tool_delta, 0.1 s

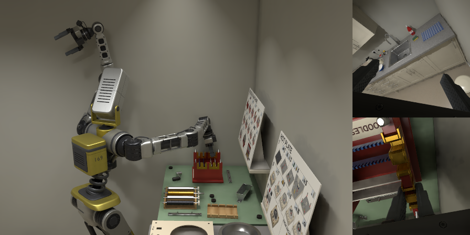R 206 839 2016, 24 97 -1, 5 0 100, 18. L -602 182 1933, -89 42 -20, 21 75 63, 110. Base. Camera 1806, 0 29 96, 100 1 0

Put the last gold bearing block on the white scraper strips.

R500499501500500500514 L500500500 B500500500
